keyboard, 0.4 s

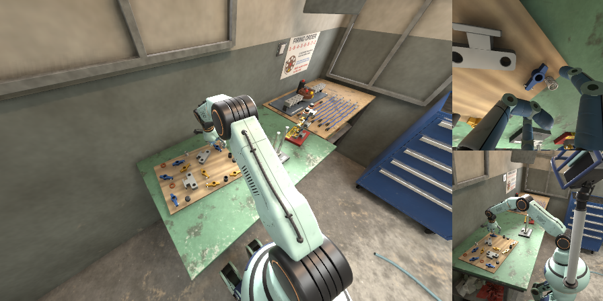R -65 646 649, 17 98 13, 68 -21 71, 80, tips 0 27 98, 57 33 147, -45 26 147. Base. Head -37 47. Camera 709, 0 73 69, 100 0 0

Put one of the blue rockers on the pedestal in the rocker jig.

> a1 f11 x2 thumb 0 1 5
